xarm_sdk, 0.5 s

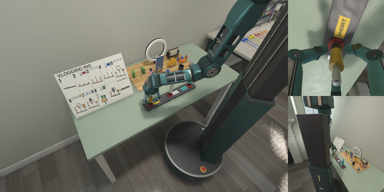R 418 41 69, -1 0 -100, -52 85 0, 37, tips 0 -27 152, 23 14 152, -24 14 153. Base. Camera 303 674 846, 16 -64 -76, -97 -24 0
arm.set_servo_cartesian([417.5, 40.7, 68.7, 179.7, -0.2, -148.5])
arm.set_gripper_position(215)
arm.move_thumb(0.0, -26.5, 152.1)
arm.move_index(23.5, 13.6, 152.4)
arm.move_middle(-23.7, 13.7, 152.8)
base.move(0.0, 0.0, 0.0)

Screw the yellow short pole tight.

arm.set_servo_cartesian([417.7, 40.3, 68.5, 180.2, 0.0, -101.9])
arm.set_gripper_position(123)
arm.move_thumb(0.0, -17.8, 152.2)
arm.move_index(15.6, 8.8, 152.4)
arm.move_middle(-19.5, 11.1, 152.5)
base.move(-0.2, 0.0, 0.0)
